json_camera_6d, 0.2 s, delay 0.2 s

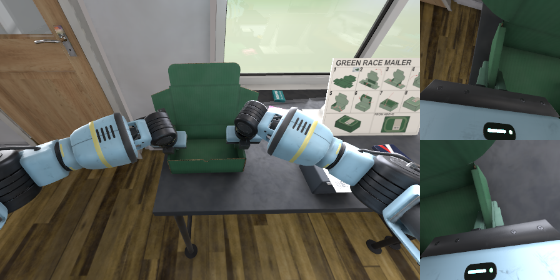R 110 20 645, 0 38 93, 100 0 0, 10. L -135 26 647, -1 26 96, 100 0 1, 9. Base. Head 0 46. Camera 508, 0 -70 -72
{"right": {"position": [0.110, 0.020, 0.645], "rotation": [-0.005, -0.927, 0.375, 1.000, -0.005, 0.002], "gripper": 0.010}, "left": {"position": [-0.135, 0.026, 0.647], "rotation": [-0.005, -0.965, 0.264, 1.000, -0.001, 0.012], "gripper": 0.009}, "base": [0.000, 0.000, 0.000], "head": [0.001, 0.802]}

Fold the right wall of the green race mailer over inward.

{"right": {"position": [0.108, 0.016, 0.642], "rotation": [-0.004, -0.927, 0.374, 1.000, -0.006, -0.006], "gripper": 0.004}, "left": {"position": [-0.134, 0.027, 0.647], "rotation": [0.008, -0.966, 0.260, 1.000, 0.015, 0.025], "gripper": 0.004}, "base": [0.000, 0.000, 0.000], "head": [0.002, 0.801]}
